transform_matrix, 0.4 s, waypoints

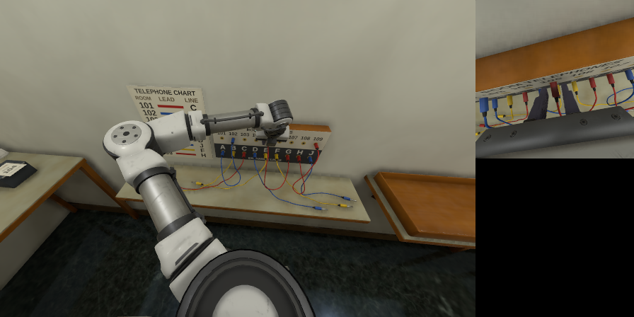R 772 -66 266, 51 -1 -86, -1 -100 1, 27. Base. Camera 250 8 690, 70 7 -71, 10 -99 0
matrix: 0.861 -0.006 0.508 0.772 -0.003 -1.000 -0.007 -0.066 0.508 0.005 -0.861 0.266; gripper: 0.027
base: 0.000 0.000 0.000

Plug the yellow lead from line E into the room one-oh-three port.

matrix: 0.860 0.029 0.509 0.748 0.028 -1.000 0.010 -0.058 0.509 0.005 -0.861 0.294
